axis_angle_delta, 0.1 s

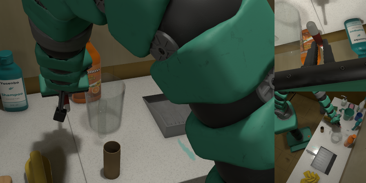R 573 -344 162, 41 -50 -76, 76 65 -2, 13. Camera 130 213 676, 31 -75 -58, -91 -42 5

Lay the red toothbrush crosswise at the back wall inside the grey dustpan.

position: -1.8 -0.9 2.2; rotation: -0.03 0.25 -0.97 4.6; gripper: 0.0
